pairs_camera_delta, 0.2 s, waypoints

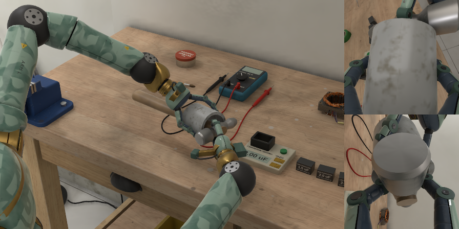R 86 32 1191, -19 -50 84, -4 -86 -52, 11, tips 0 -10 95, 0 12 96. L 68 14 1218, 74 66 -7, -66 71 -26, 57, tips 0 35 96, 0 -33 97. Camera 1691, -3 -84 -54

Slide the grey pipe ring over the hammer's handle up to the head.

R: position x=+0 y=+0 z=+0 rotation rx=-0.1 ry=+0.0 rz=+0.0 grip=-11 thumb thumb_x=+0 thumb_y=+21 thumb_z=-11 index index_x=+0 index_y=-32 index_z=-25 | L: position x=+0 y=+0 z=+0 grip=-15 thumb thumb_x=+0 thumb_y=-38 thumb_z=-12 index index_x=+0 index_y=+50 index_z=-27
